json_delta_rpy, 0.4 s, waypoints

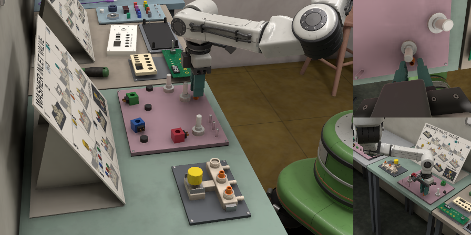R 655 -189 30, 0 0 -100, -42 -91 0, 24. Base. Camera 1449 757 744, -51 -66 -55, -80 60 2

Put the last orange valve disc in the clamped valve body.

{"arm": {"position": {"x": 0.1, "y": 0.1, "z": -10.0}, "grip": 0.00}, "base": {"forward": 0.2, "left": 0.0, "turn_left": 0.0}}
